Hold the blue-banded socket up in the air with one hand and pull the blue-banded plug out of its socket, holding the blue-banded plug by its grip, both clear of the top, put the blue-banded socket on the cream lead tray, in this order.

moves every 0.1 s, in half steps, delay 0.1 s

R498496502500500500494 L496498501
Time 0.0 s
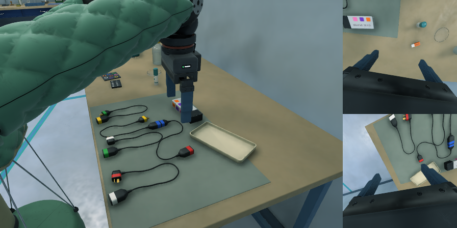C532 R504565362500600500475500597110e424530266 L510566528500600500475500597110e393527577

R493504515500500498500 L498496502500488500500
R486514534501498494483 L498496502500468500500
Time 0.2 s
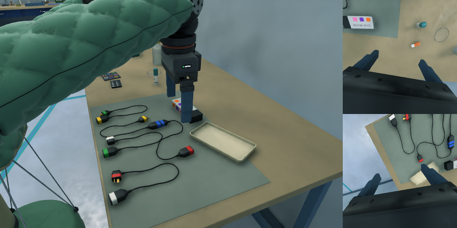C532 R504565362500600500475500597108e424530266 L510566528500600500474500597110e393527577

R477526558502496490500 L498498502500446500500
R471536578503494486489e527496526 L498498502500426500500
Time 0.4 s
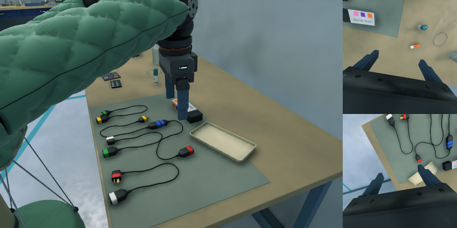C532 R503568367503600501474500596093e424530266 L510566528500600500460500591110e393527577

R468542589505494487500e530492531 L497498503500410498500e509488486
R468546591505492485490e533492536 L496496501500400498500
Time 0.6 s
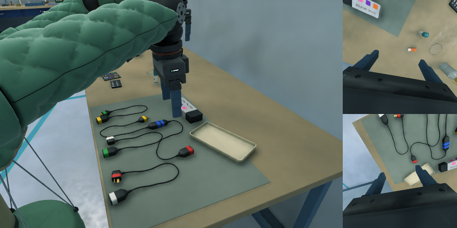C532 R500572376508600502472500596082e426530268 L510566528500600500435500576110e393526576

R468548589505492485500e537498537 L496496501500398500500
R468548589505494485489e540498542 L496498501500396500500
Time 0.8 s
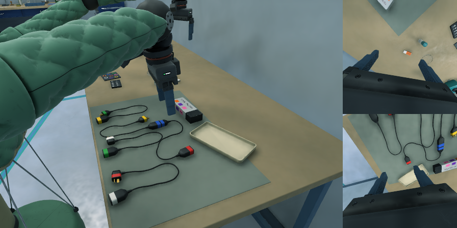C532 R497578385513599504469501595072e429529271 L510566528500600500411500546110e392524576

R469550587505494487500e541494546 L498498502500398498500
R468552589507494485489e544498551 L498496502500398498500
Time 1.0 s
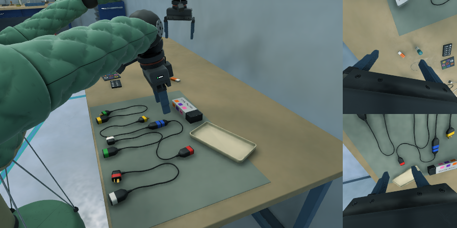C532 R494583395518598506467501594061e432528274 L510566528500600500400500509110e392521575

R469550587507494485500e544500551 L498496502500400500500
R469552587507492485495e547502555 L496496501498402500500
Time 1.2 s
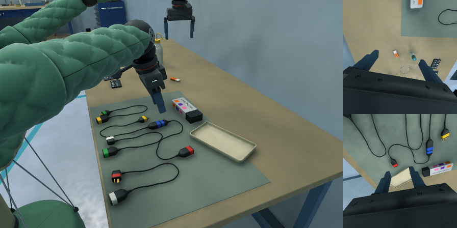C532 R490589404523597508465500594050e436527279 L510566528500600501404500472110e391519574

R471554584507492487500e548502560 L496496501500414498500
R469558583507494485500 L496498501500424500492
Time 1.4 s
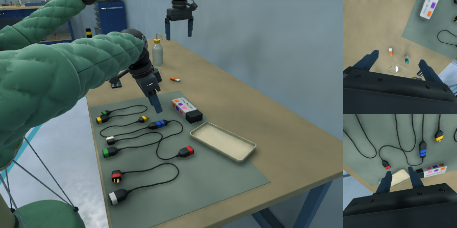C532 R487597415529595512461500592045e442527287 L510566528500600500424500435110e390516573

R470560581507494485500 L498500483500442500500
R470564579507492485500 L495508458500458500480
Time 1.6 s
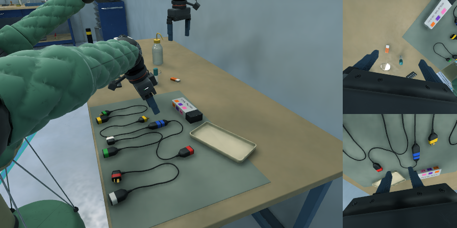C532 R484602422532594514460500592045e444527290 L510566528500600500437500422108e390515572

R477562567505494489500e549516568 L492512433500466498500e527490469
R481558551503498495500e542518562 L489514418500466500489e530488464
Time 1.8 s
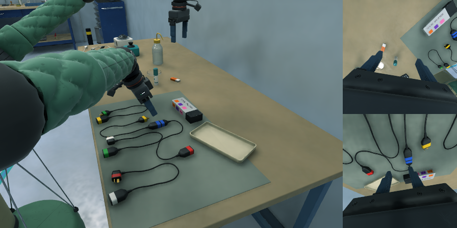C532 R482609430536592517458500591045e449528297 L510567523500600500449500414090e391514571

R486548534503498497500e533522546 L489514412500466500500e533490460
R490540516 L489516412500464500489e536494459
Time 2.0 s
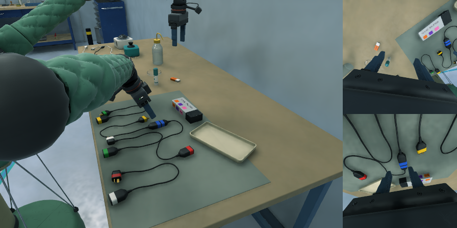C532 R480615435538591518457500590045e454529303 L509569513500600500460500408079e393511568

R494524507 L491516412500464500500e536492457
R498508502 L491516412500464500492e539494453
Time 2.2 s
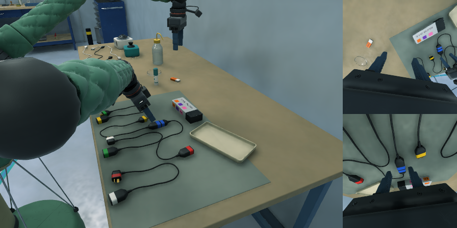C532 R479620436538591518457500590045e456531306 L508571504500600500473500404068e395509564

L491514418500466500500e537494455
R498498500 L491514428500470500496e534498458
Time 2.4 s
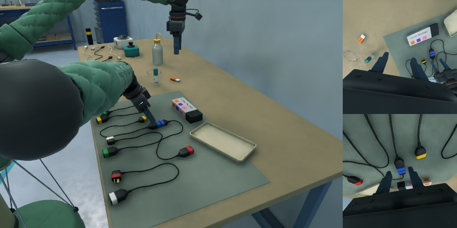C532 R480620437538591518457500590045e456532306 L507573495499600500486500401060e397507560

L493508447498478498500e528500467
L494506462498484500500
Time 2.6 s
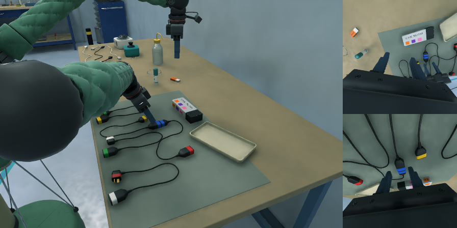C532 R480620436538591519457500590045e456532306 L507575487500600501497501400056e399506556

R497496503 L495502478500490500500
L495500493500496500500
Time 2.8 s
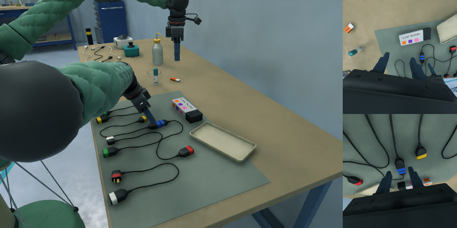C532 R480620436538591518457500590045e456532306 L506576484500600500502500400056e400505554

hold
L498496502
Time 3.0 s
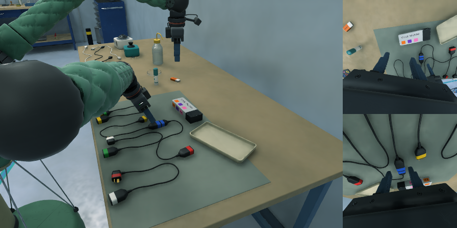C532 R480620437538591518457500590045e456532307 L506576483500600500503500400056e401504553

hold
hold
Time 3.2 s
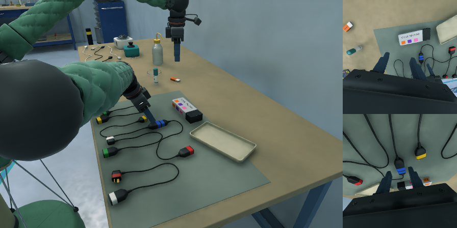C532 R480620437538591518457500590045e456532307 L506576483500600500503500400056e401504553

R496496499
R496494501 L493494503
hold
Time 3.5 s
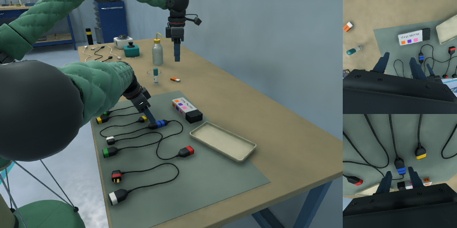C532 R480620437538591518457500590045e456532306 L506576483500600500503500400056e401504553

hold
hold
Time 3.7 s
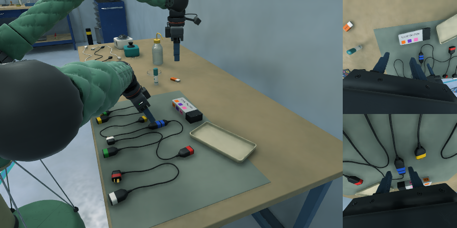C532 R479620437538591518457500590045e456532306 L506575483500600500503500400056e401504553

R505520505
R510540508
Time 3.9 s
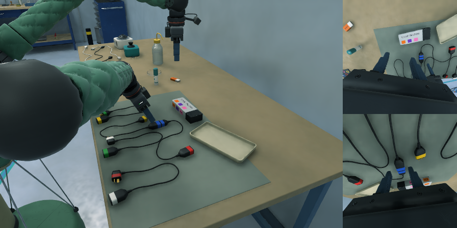C532 R479620437538591518457500590045e456532306 L506575483500600500503500400056e401504553

R512544509
R509534506
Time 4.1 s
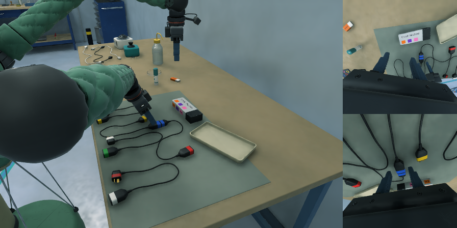C532 R481626438538591518457500590045e459536309 L506576483500600500503500400056e401504553

R503524505
R500514502500500500460
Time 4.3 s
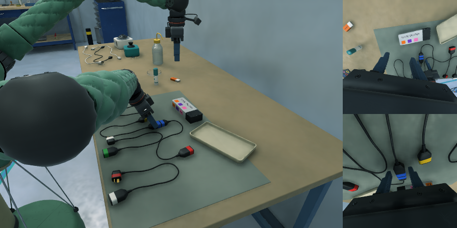C532 R482628438538591518457500590045e459537309 L506576483500600500503500400056e401504553

R498506502500500500460
R498502502500500500460
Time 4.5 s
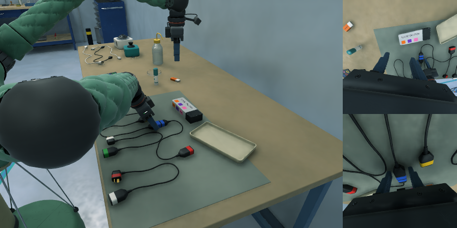C532 R482630438538591518457500590045e460538309 L506576483500600500503500400056e401504553

R498500502500500500467
hold
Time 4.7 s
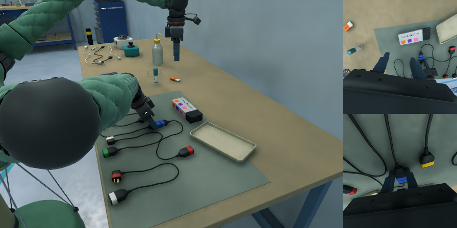C532 R482631438538591518457500590029e460538310 L506575483500600500503500400056e401504553

hold
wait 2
R498476502e499488506 L493500484499494506500
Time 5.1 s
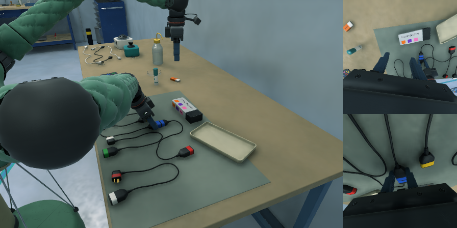C532 R482631438538591518457500590029e460538310 L506576483500600500503500400056e401504553

R498452502 L490504463499486512497
R498424502 L484506441498478518500
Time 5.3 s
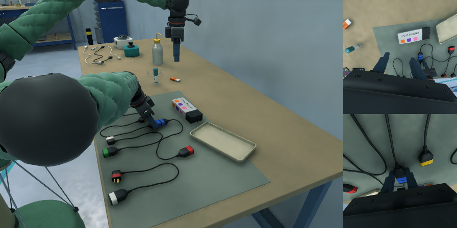C532 R482628438538591518457500590029e459537309 L505576481497600500506500400056e401504552

R496408501 L479508428497474522500
R495396503500498500500e481458494 L476512421495472523500
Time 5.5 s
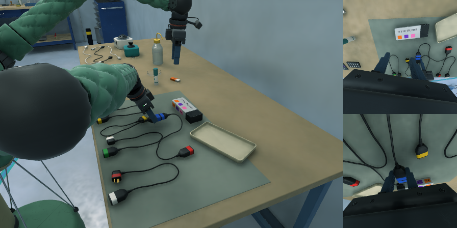C532 R482617438538591519457500590029e456531307 L503577472487599498517500402053e407505545

R495402505500494500500e480460496 L476514423494472525497
R496410507498492500500e485468495 L475516427492472525500
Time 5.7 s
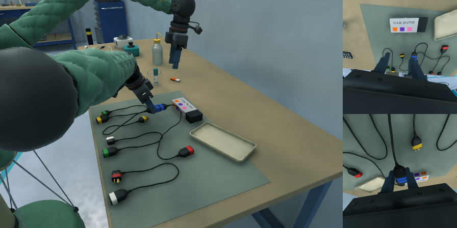C532 R482609438538591519456499590029e455528307 L502579466481598495525500403050e408505543

R497424505498492500500e488478497 L473518427491472525500
R497444505500494500500e494488499 L472518439491474521500
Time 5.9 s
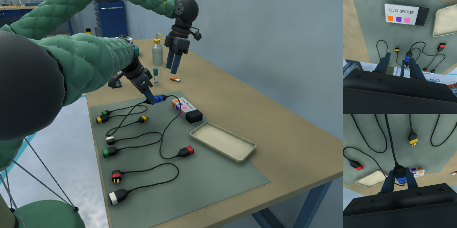C532 R482600439537591520453500588029e453524306 L499580458473596490535500406050e412507539

R497458505 L472518449492478517500
R497476503500498498500 L477514464493484513500
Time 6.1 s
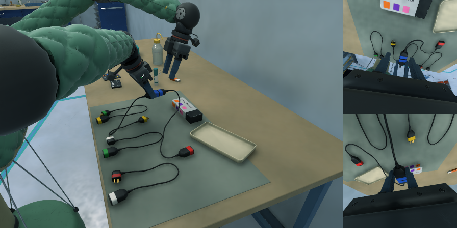C532 R482595439536591521451500587029e451522305 L497583451467593485543501410050e415509536

R495490503 L480512477494488509497
L488506491495494505497
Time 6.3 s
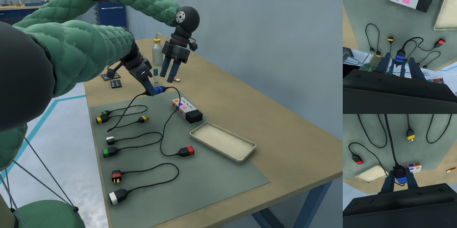C532 R482594440537591521451500587029e451521305 L495585447464591481548501412050e416510536

L492500498498498502500
hold
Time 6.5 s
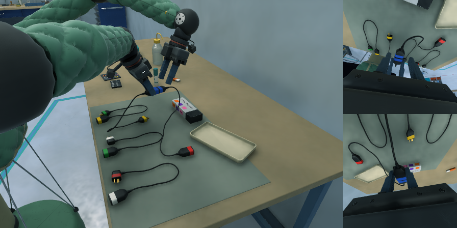C532 R482594440537591521451500587029e451521305 L494586447463590479550500413047e416511537

hold
hold
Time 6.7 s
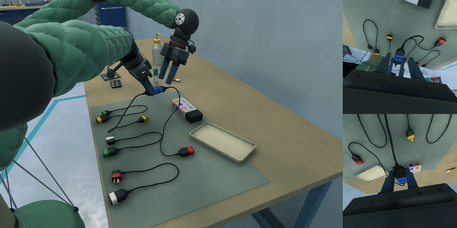C532 R482594440537591521451500587029e451521305 L494585446463591479550500413047e416511536

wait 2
L487518495
L478538487e516518491
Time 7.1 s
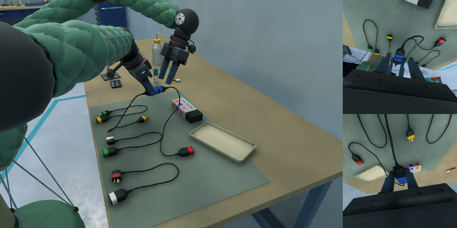C532 R482594440537591521451500587029e451521305 L494585446463591479550500413047e416511537

L482536490500502500500
L489522494500502500460
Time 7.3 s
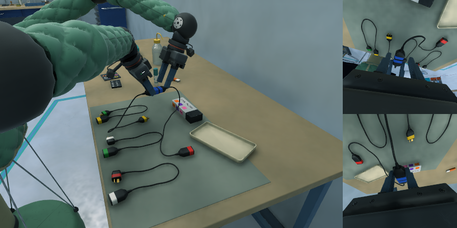C532 R482594440537591521451500587029e451521305 L492590445463591479550500413047e417512537

L494512499500500500460
L496504501500500500460
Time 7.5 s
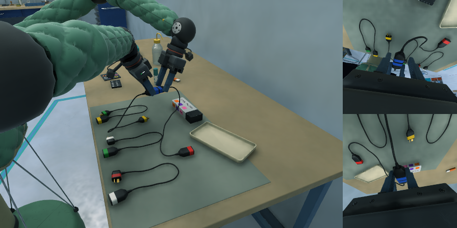C532 R482594440537591521451500587029e451521305 L491593444463591480549500413047e417512536

L498498502500500500472
hold
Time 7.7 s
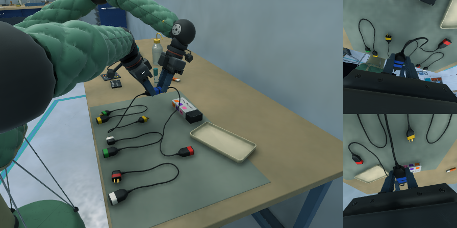C532 R482594440537591521451500587029e451521305 L491593444463590480549501413027e417513536

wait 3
R496496501 L500498502
R494496501 L503498505
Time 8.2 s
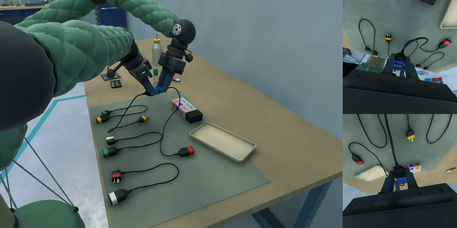C532 R482594440537591521451500587029e451521305 L491593444462590480549501413027e417513536

R492496498 L508498508
R488496497 L514498511
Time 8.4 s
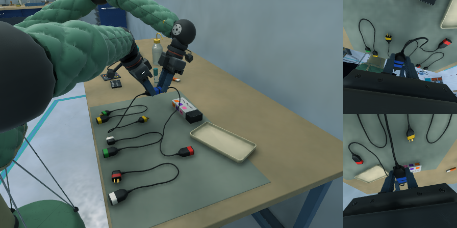C532 R482594440537590521451500587029e451521305 L491593444462590479549501413027e418513536

R485496495 L519496514
R483496494 L525496518
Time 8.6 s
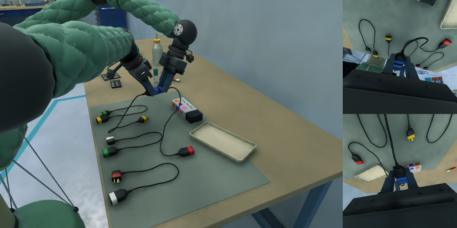C532 R482594439538590521451500587029e451521305 L492593445461590479549501413027e418514536

R487496495 L521496515
R489496495 L520496513
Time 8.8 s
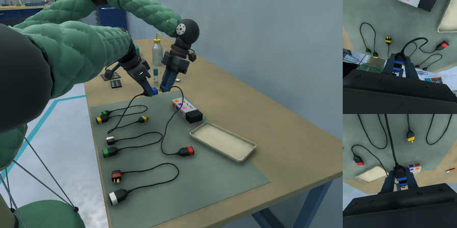C532 R480594439537590521451500587029e450521304 L495593447462590480549501413027e418514536

R492496498 L510496508
hold
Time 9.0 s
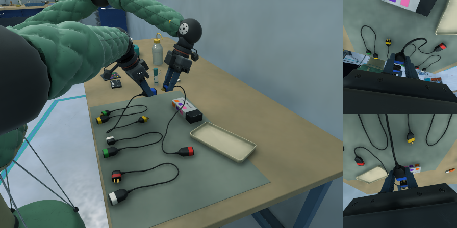C532 R479594438537590521451500587029e450521303 L497593448462590480549501413027e419515535

hold
hold
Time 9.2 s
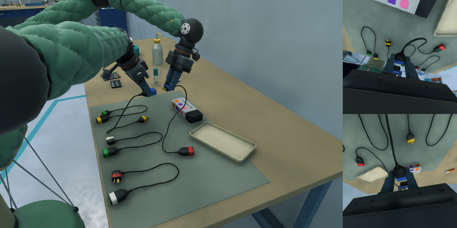C532 R479594438537591521451500587029e450521303 L498593448463590480549501413027e419515535

R496498501
L494510499
L490532498
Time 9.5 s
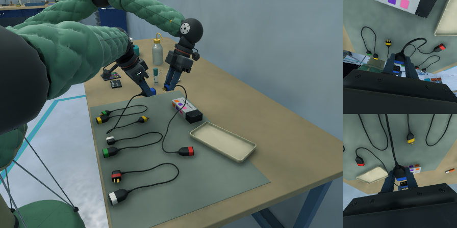C532 R479594438537591521451500587029e450521303 L498593448463590480549501413027e419515535

L484560497
L479584493e523546499
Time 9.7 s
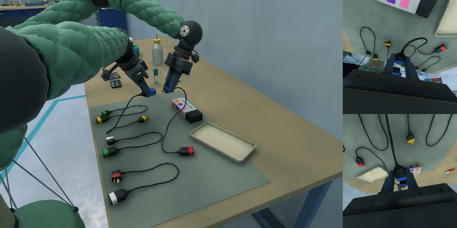C532 R479594438537591521451500587029e450521303 L497596448463590480549501413027e420517536

L475598491498502498500e526548495
R498496502 L477602491
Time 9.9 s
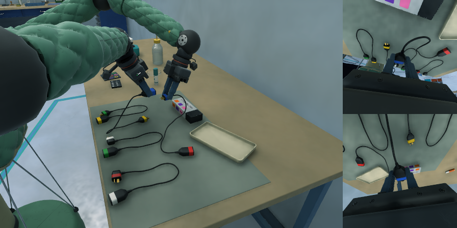C532 R479594438537591521451500587029e450521303 L495605447462590480549501413027e421520536

L479590493500502500500
L484574497
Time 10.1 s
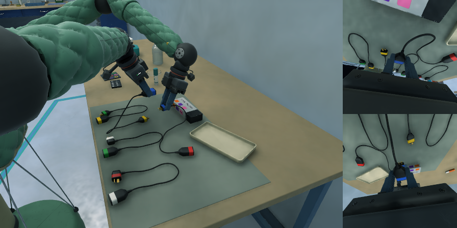C532 R479594438537591521451500587029e450521303 L492619446463591480548500412027e424526537

L488554497
L494532499
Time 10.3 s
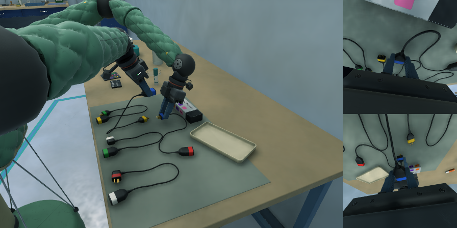C532 R479594438537591521451500587029e450521303 L491625445462590480548501412027e425528537

L496516501
L498508502
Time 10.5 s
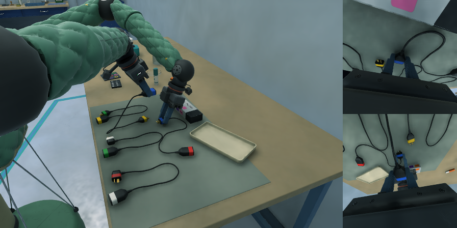C532 R479594438537591521451500587029e450521303 L491630445462590480548500412027e426530537

L498500502500500500519
hold
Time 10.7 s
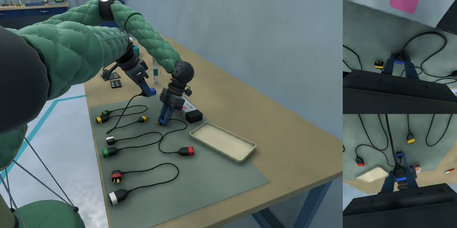C532 R479594438537590521451500587029e450521303 L491631445462590480548500412027e426531537

hold
hold
